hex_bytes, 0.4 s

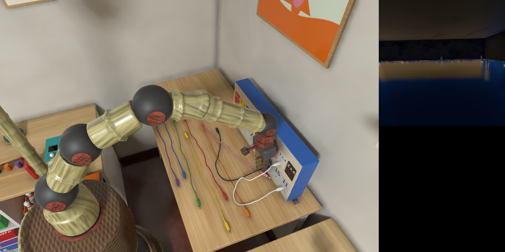R 262 926 623, 13 99 4, 34 0 -94, 11. Camera 989, -4 72 69, 100 6 0

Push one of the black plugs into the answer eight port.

7EF803807800800800D15
